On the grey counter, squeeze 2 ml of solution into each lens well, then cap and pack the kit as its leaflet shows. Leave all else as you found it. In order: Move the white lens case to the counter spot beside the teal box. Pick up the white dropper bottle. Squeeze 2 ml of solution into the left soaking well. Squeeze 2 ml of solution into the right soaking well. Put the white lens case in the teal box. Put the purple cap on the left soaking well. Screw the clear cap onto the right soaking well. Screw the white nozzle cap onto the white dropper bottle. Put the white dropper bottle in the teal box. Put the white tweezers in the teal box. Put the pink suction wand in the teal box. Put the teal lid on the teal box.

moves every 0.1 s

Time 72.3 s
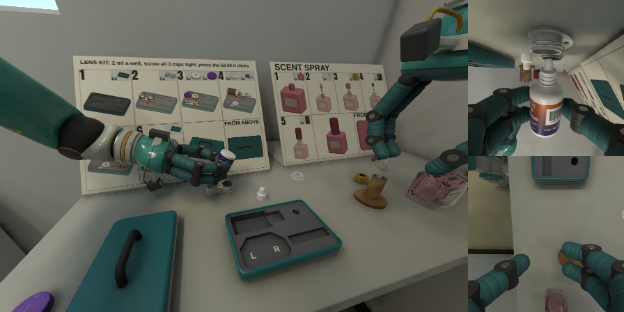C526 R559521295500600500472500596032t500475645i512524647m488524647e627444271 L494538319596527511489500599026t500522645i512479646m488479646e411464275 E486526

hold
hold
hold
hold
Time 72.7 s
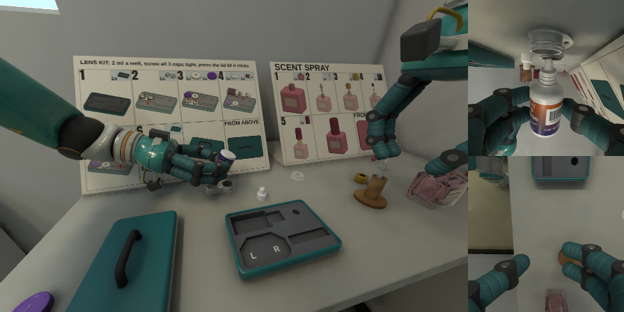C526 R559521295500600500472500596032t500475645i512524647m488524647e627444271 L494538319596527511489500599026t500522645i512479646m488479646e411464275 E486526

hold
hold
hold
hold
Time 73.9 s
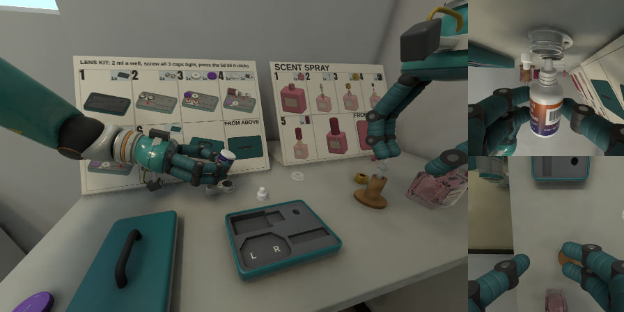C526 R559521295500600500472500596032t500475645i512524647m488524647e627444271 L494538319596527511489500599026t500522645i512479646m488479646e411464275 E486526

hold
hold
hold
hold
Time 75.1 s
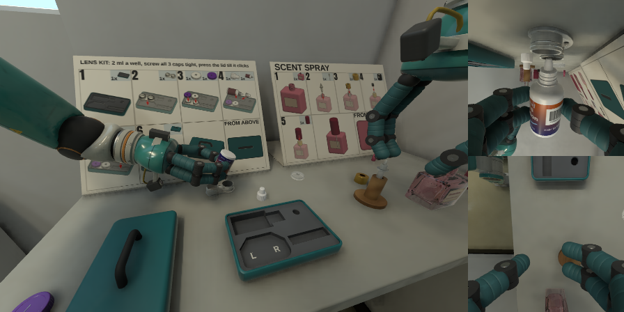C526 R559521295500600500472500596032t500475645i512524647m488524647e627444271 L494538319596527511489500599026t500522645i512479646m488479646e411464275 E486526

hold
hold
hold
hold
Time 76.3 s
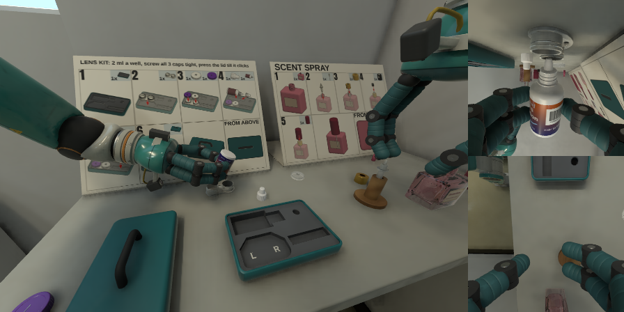C526 R559521295500600500472500596032t500475645i512524647m488524647e627444271 L494538319596527511489500599026t500522645i512479646m488479646e411464275 E486526

hold
hold
hold
hold
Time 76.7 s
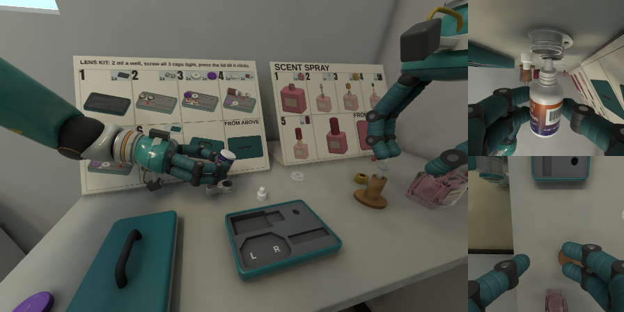C526 R559521295500600500472500596032t500475645i512524647m488524647e627444271 L494538319596527511489500599026t500522645i512479646m488479646e411464275 E486526

hold
hold
hold
hold
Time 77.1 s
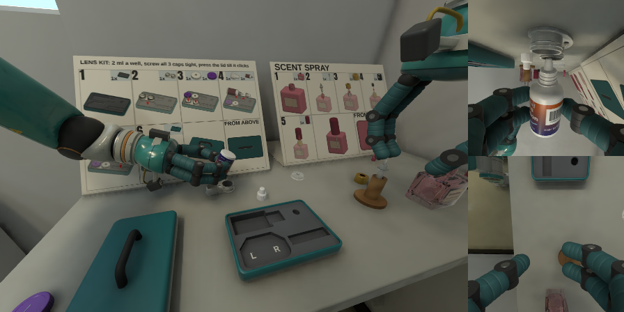C526 R559521295500600500472500596032t500475645i512524647m488524647e627444271 L494538319596527511489500599026t500522645i512479646m488479646e411464275 E486526

hold
hold
hold
hold
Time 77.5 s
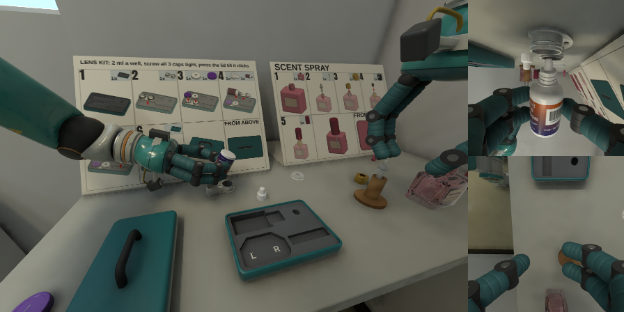C526 R559521295500600500472500596032t500475645i512524647m488524647e627444271 L494538319596527511489500599026t500522645i512479646m488479646e411464275 E486526

hold
hold
hold
hold
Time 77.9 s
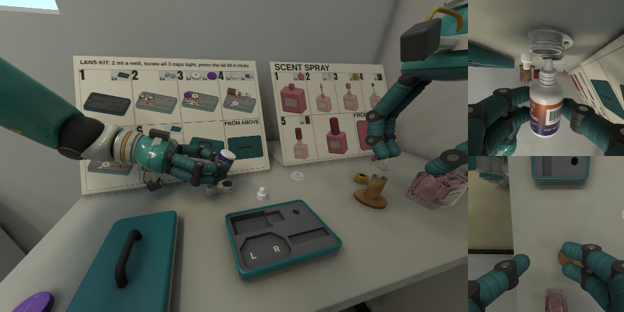C526 R559521295500600500472500596032t500475645i512524647m488524647e627444271 L494538319596527511489500599026t500522645i512479646m488479646e411464275 E486526

hold
hold
hold
hold
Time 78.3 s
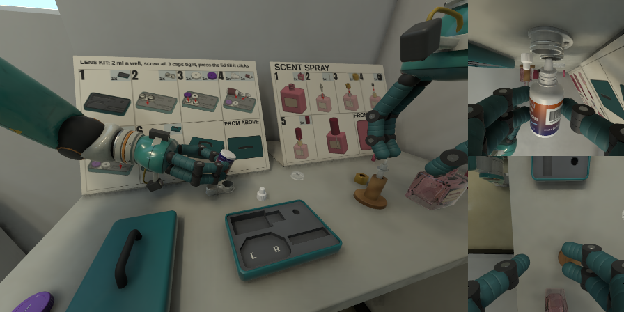C526 R559521295500600500472500596032t500475645i512524647m488524647e627444271 L494538319596527511489500599026t500522645i512479646m488479646e411464275 E486526

hold
hold
hold
hold
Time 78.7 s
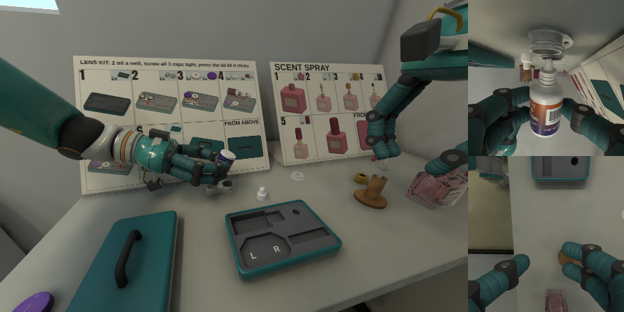C526 R559521295500600500472500596032t500475645i512524647m488524647e627444271 L494538319596527511489500599026t500522645i512479646m488479646e411464275 E486526

hold
hold
hold
hold
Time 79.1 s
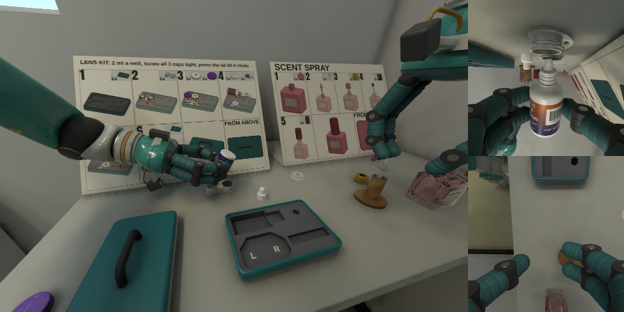C526 R559521295500600500472500596032t500475645i512524647m488524647e627444271 L494538319596527511489500599026t500522645i512479646m488479646e411464275 E486526

hold
hold
hold
hold
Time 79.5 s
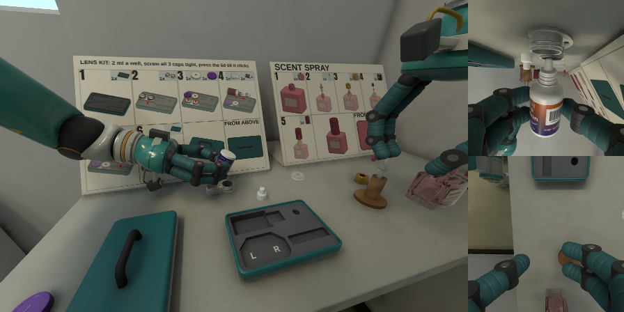C526 R559521295500600500472500596032t500475645i512524647m488524647e627444271 L494538319596527511489500599026t500522645i512479646m488479646e411464275 E486526

hold
hold
hold
hold
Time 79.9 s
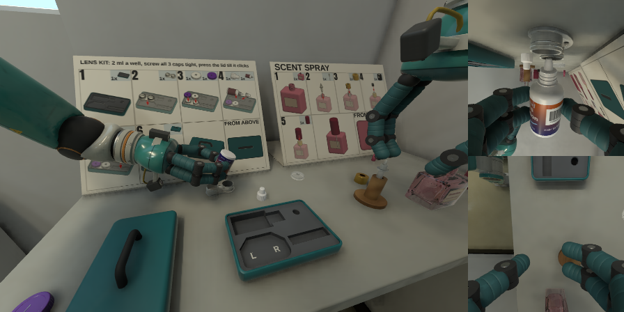C526 R559521295500600500472500596032t500475645i512524647m488524647e627444271 L494538319596527511489500599026t500522645i512479646m488479646e411464275 E486526

hold
hold
hold
hold
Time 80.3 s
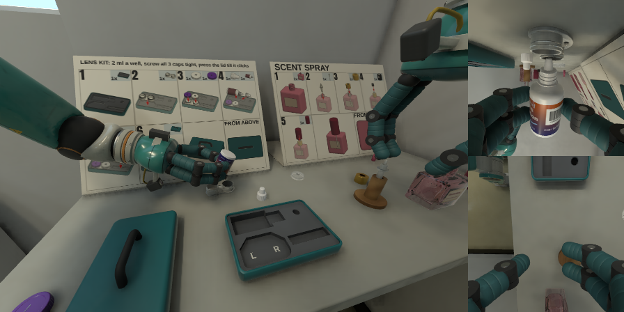C526 R559521295500600500472500596032t500475645i512524647m488524647e627444271 L494538319596527511489500599026t500522645i512479646m488479646e411464275 E486526

hold
hold
hold
hold
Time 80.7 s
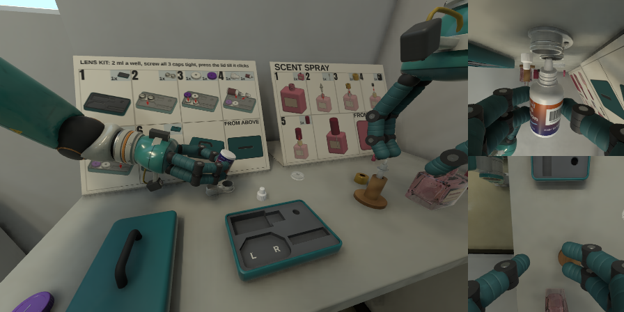C526 R559521295500600500472500596032t500475645i512524647m488524647e627444271 L494538319596527511489500599026t500522645i512479646m488479646e411464275 E486526

hold
hold
hold
hold
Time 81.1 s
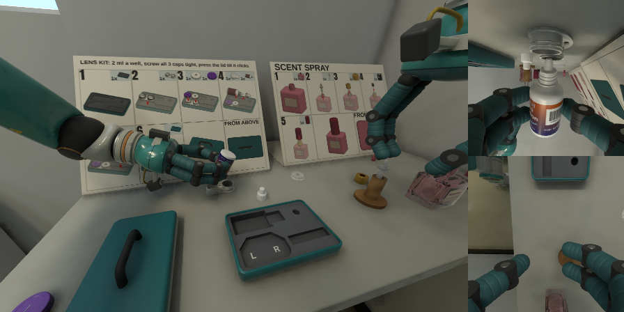C526 R559521295500600500472500596032t500475645i512524647m488524647e627444271 L494538319596527511489500599026t500522645i512479646m488479646e411464275 E486526

hold
hold
hold
hold
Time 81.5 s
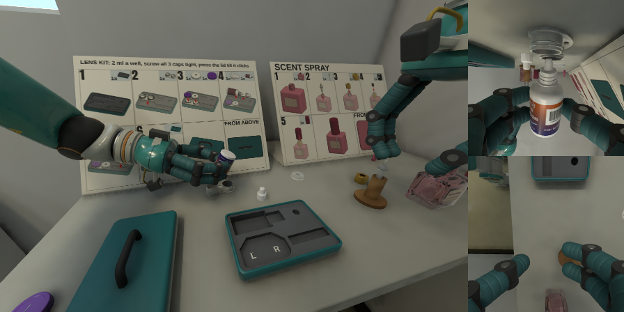C526 R559521295500600500472500596032t500475645i512524647m488524647e627444271 L494538319596527511489500599026t500522645i512479646m488479646e411464275 E486526

hold
hold
hold
hold
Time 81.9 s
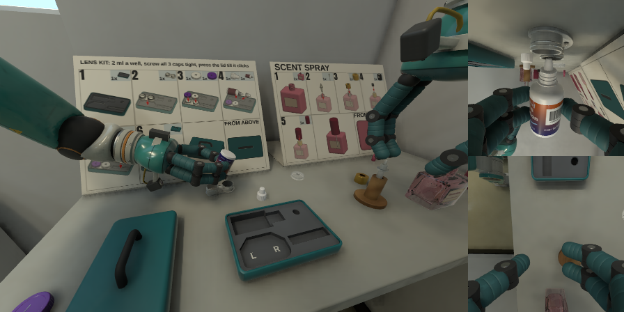C526 R559521295500600500472500596032t500475645i512524647m488524647e627444271 L494538319596527511489500599026t500522645i512479646m488479646e411464275 E486526

hold
hold
hold
hold
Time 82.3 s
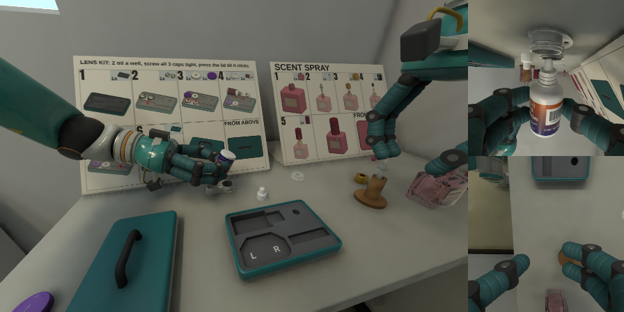C526 R559521295500600500472500596032t500475645i512524647m488524647e627444271 L494538319596527511489500599026t500522645i512479646m488479646e411464275 E486526

hold
hold
hold
hold
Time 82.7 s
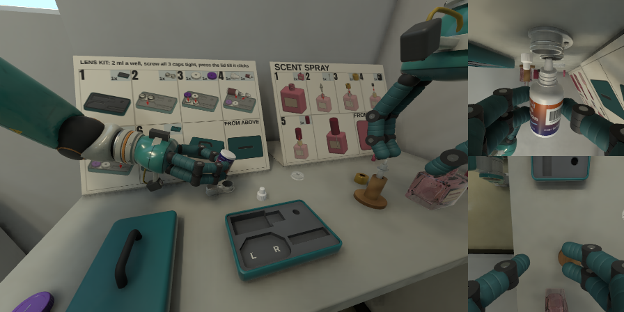C526 R559521295500600500472500596032t500475645i512524647m488524647e627444271 L494538319596527511489500599026t500522645i512479646m488479646e411464275 E486526

hold
hold
hold
hold
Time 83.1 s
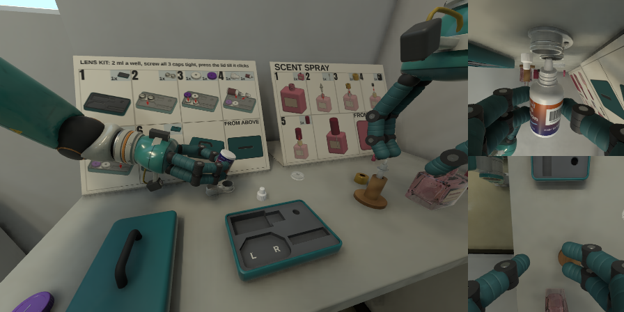C526 R559521295500600500472500596032t500475645i512524647m488524647e627444271 L494538319596527511489500599026t500522645i512479646m488479646e411464275 E486526

hold
hold
hold
hold
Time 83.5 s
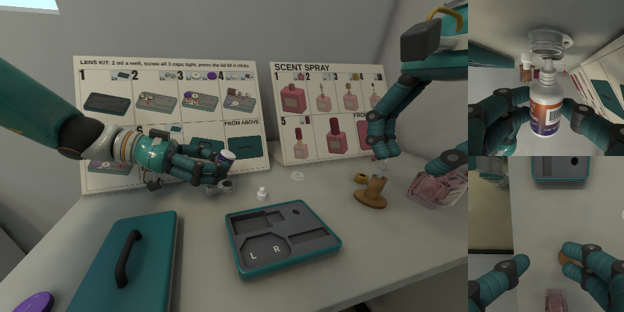C526 R559521295500600500472500596032t500475645i512524647m488524647e627444271 L494538319596527511489500599026t500522645i512479646m488479646e411464275 E486526

hold
hold
hold
hold
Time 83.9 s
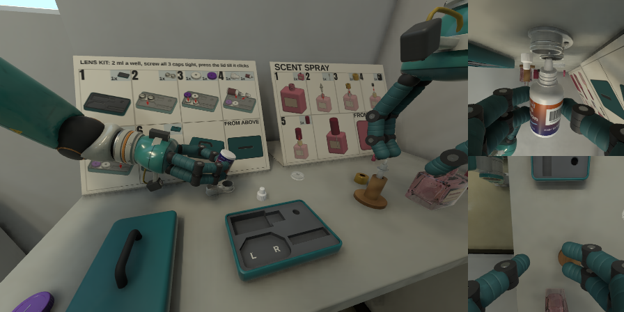C526 R559521295500600500472500596032t500475645i512524647m488524647e627444271 L494538319596527511489500599026t500522645i512479646m488479646e411464275 E486526

hold
hold
hold
hold
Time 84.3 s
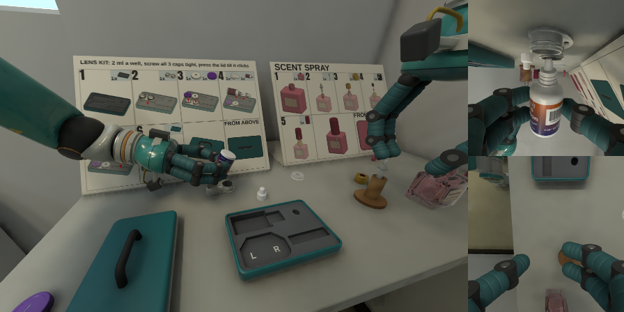C526 R559521295500600500472500596032t500475645i512524647m488524647e627444271 L494538319596527511489500599026t500522645i512479646m488479646e411464275 E486526

hold
hold
hold
hold
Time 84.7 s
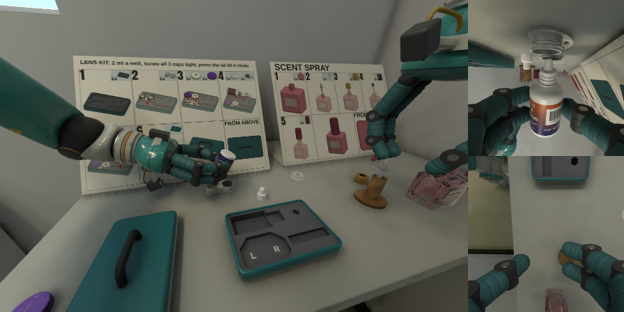C526 R559521295500600500472500596032t500475645i512524647m488524647e627444271 L494538319596527511489500599026t500522645i512479646m488479646e411464275 E486526

hold
hold
hold
hold
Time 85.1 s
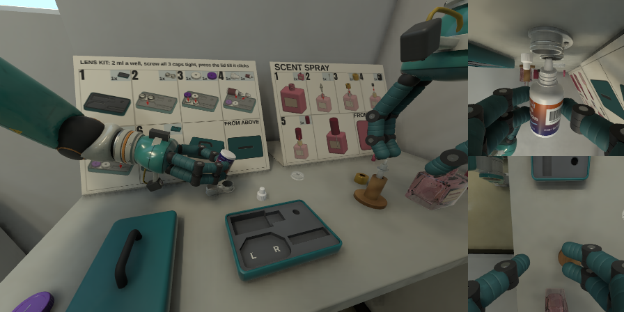C526 R559521295500600500472500596032t500475645i512524647m488524647e627444271 L494538319596527511489500599026t500522645i512479646m488479646e411464275 E486526

hold
hold
hold
hold
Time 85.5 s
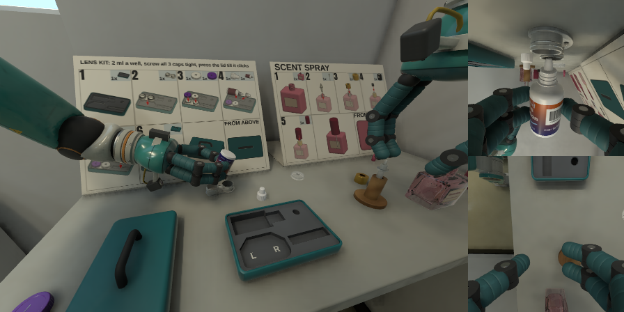C526 R559521295500600500472500596032t500475645i512524647m488524647e627444271 L494538319596527511489500599026t500522645i512479646m488479646e411464275 E486526

hold
hold
hold
hold
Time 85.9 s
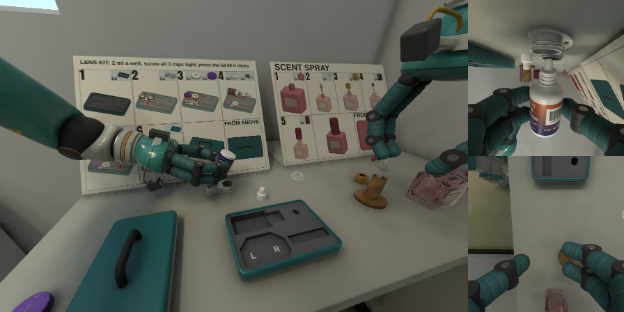C526 R559521295500600500472500596032t500475645i512524647m488524647e627444271 L494538319596527511489500599026t500522645i512479646m488479646e411464275 E486526

hold
hold
hold
hold
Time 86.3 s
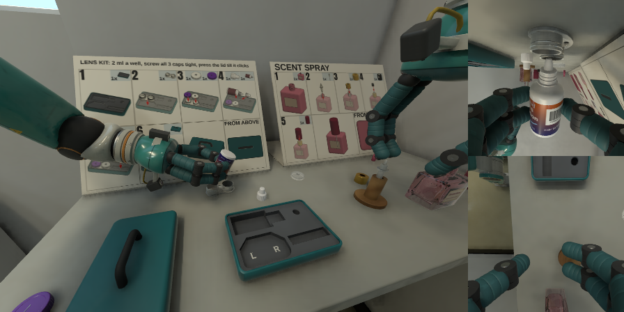C526 R559521295500600500472500596032t500475645i512524647m488524647e627444271 L494538319596527511489500599026t500522645i512479646m488479646e411464275 E486526

hold
hold
hold
hold
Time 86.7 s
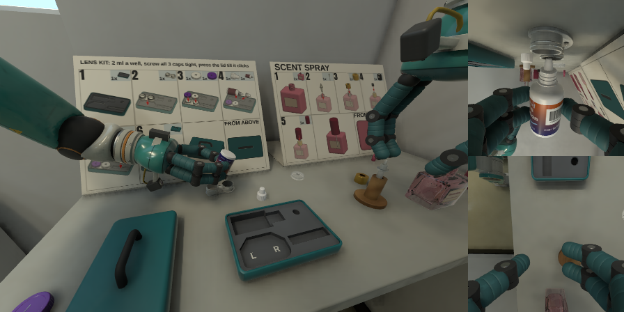C526 R559521295500600500472500596032t500475645i512524647m488524647e627444271 L494538319596527511489500599026t500522645i512479646m488479646e411464275 E486526

hold
hold
hold
hold
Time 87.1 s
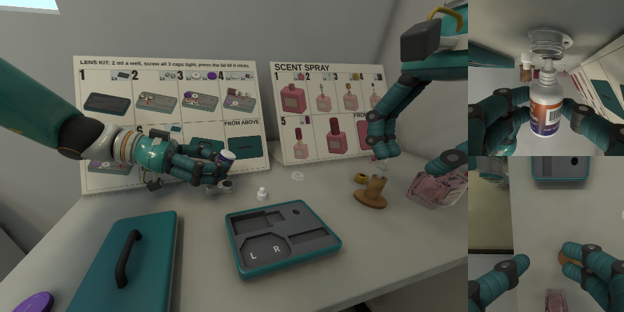C526 R559521295500600500472500596032t500475645i512524647m488524647e627444271 L494538319596527511489500599026t500522645i512479646m488479646e411464275 E486526

hold
hold
hold
hold
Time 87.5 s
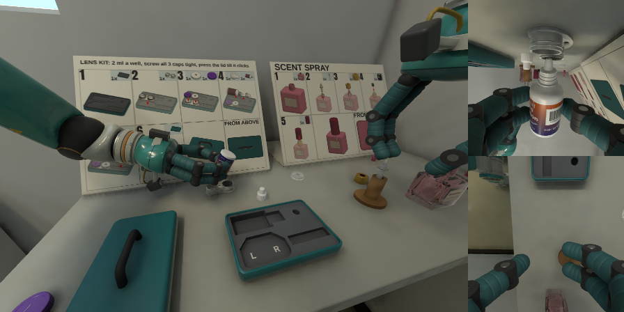C526 R559521295500600500472500596032t500475645i512524647m488524647e627444271 L494538319596527511489500599026t500522645i512479646m488479646e411464275 E486526

hold
hold
hold
hold
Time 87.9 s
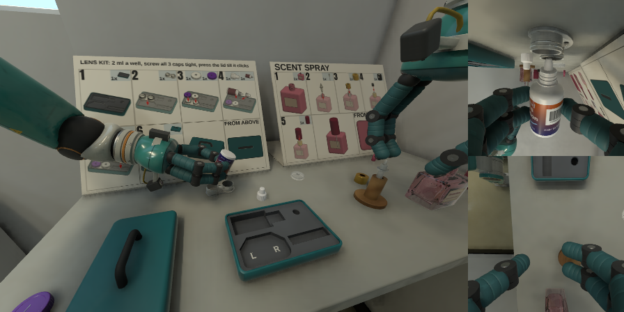C526 R559521295500600500472500596032t500475645i512524647m488524647e627444271 L494538319596527511489500599026t500522645i512479646m488479646e411464275 E486526

hold
hold
hold
hold
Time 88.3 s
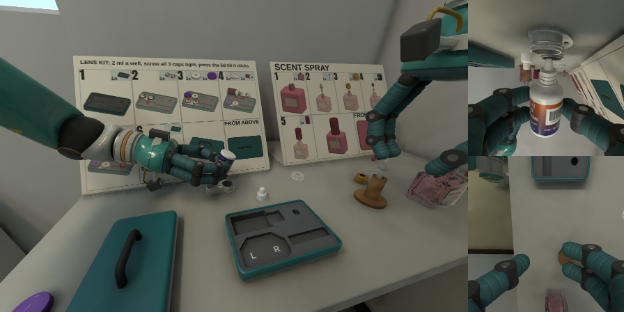C526 R559521295500600500472500596032t500475645i512524647m488524647e627444271 L494538319596527511489500599026t500522645i512479646m488479646e411464275 E486526

hold
hold
hold
hold
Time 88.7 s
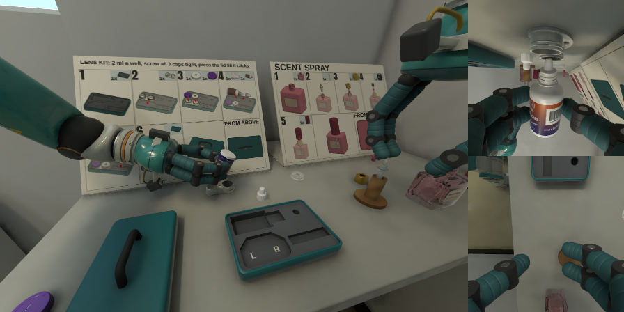C526 R559521295500600500472500596032t500475645i512524647m488524647e627444271 L494538319596527511489500599026t500522645i512479646m488479646e411464275 E486526

hold
hold
hold
hold
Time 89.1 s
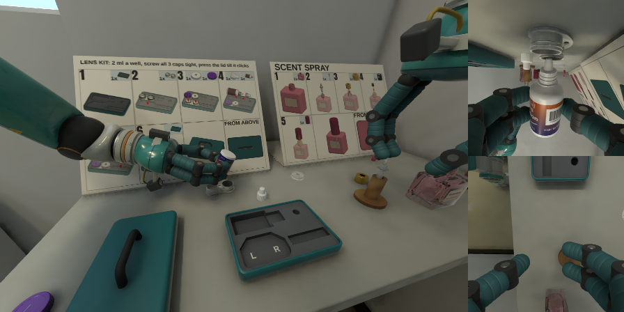C526 R559521295500600500472500596032t500475645i512524647m488524647e627444271 L494538319596527511489500599026t500522645i512479646m488479646e411464275 E486526

hold
hold
hold
hold
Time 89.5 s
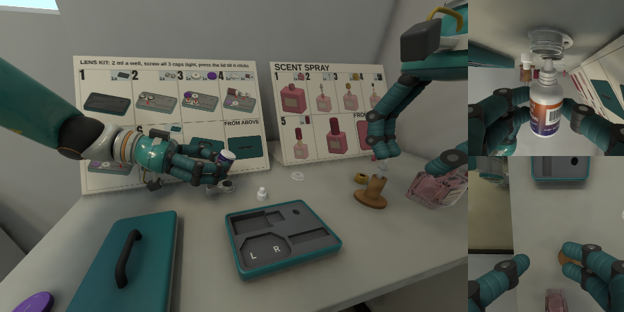C526 R559521295500600500472500596032t500475645i512524647m488524647e627444271 L494538319596527511489500599026t500522645i512479646m488479646e411464275 E486526

hold
hold
hold
hold
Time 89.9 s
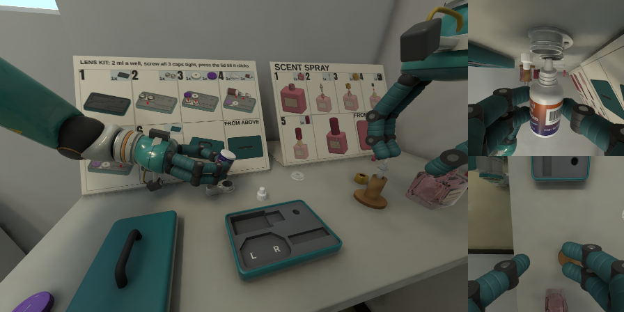C526 R559521295500600500472500596032t500475645i512524647m488524647e627444271 L494538319596527511489500599026t500522645i512479646m488479646e411464275 E486526

hold
hold
hold
hold
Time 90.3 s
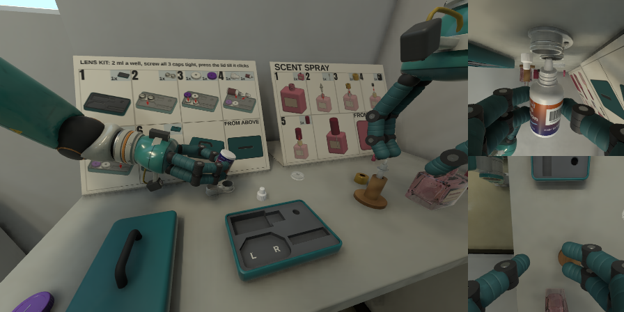C526 R559521295500600500472500596032t500475645i512524647m488524647e627444271 L494538319596527511489500599026t500522645i512479646m488479646e411464275 E486526

hold
hold
hold
hold
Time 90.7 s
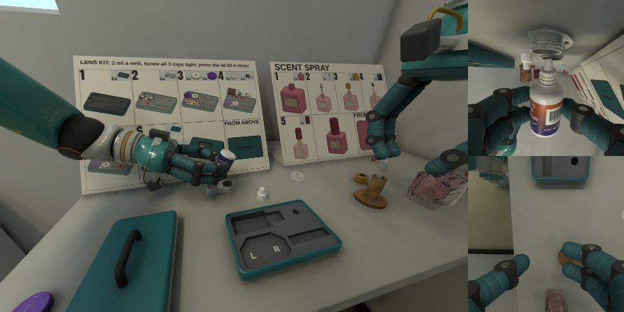C526 R559521295500600500472500596032t500475645i512524647m488524647e627444271 L494538319596527511489500599026t500522645i512479646m488479646e411464275 E486526

hold
hold
hold
hold
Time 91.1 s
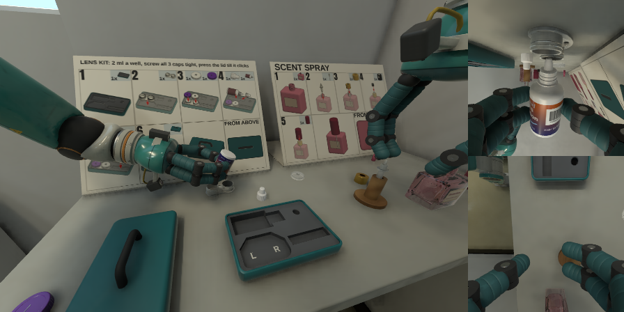C526 R559521295500600500472500596032t500475645i512524647m488524647e627444271 L494538319596527511489500599026t500522645i512479646m488479646e411464275 E486526

hold
hold
hold
hold
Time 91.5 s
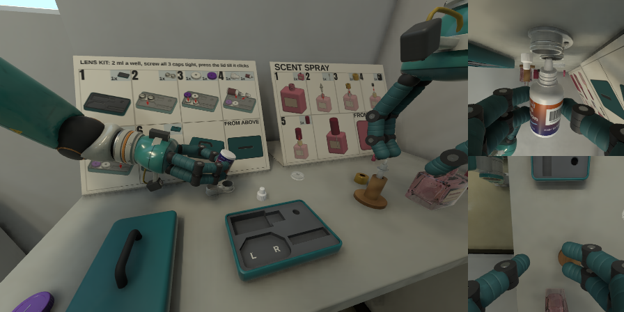C526 R559521295500600500472500596032t500475645i512524647m488524647e627444271 L494538319596527511489500599026t500522645i512479646m488479646e411464275 E486526

hold
hold
hold
hold
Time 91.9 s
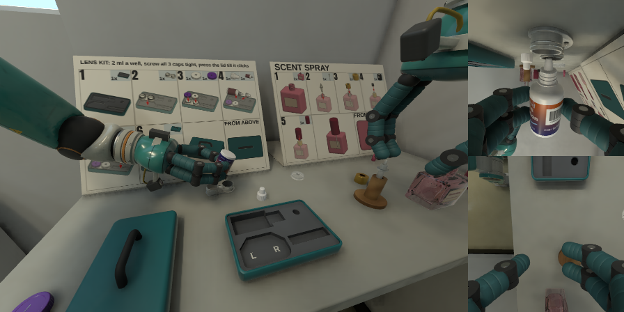C526 R559521295500600500472500596032t500475645i512524647m488524647e627444271 L494538319596527511489500599026t500522645i512479646m488479646e411464275 E486526

hold
hold
hold
hold
